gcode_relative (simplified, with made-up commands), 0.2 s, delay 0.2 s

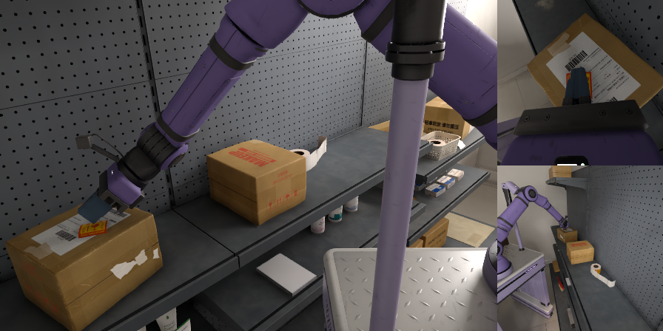R 297 731 169, -34 75 -57, 91 42 1, 0. Camera -276 364 517, 91 9 -41, 7 -100 -6

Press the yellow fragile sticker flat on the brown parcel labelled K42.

G91 G1 X0.3 Y0.4 Z-7.1
